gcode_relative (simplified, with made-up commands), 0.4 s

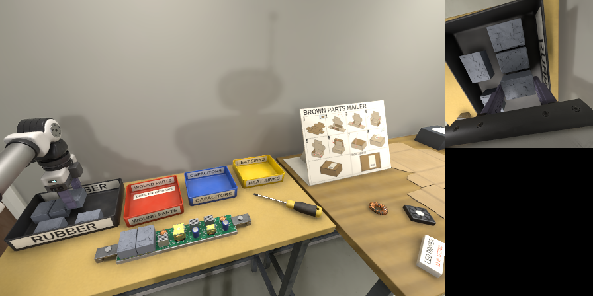R 783 332 903, 0 0 -100, 99 10 0, 57. Base. Camera 258 -19 1339, 84 -18 -51, -21 -98 0

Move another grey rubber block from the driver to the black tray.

G91 G1 X0.0 Y2.2 Z-20.5 A0.0 B0.0 C0.0 S67.3
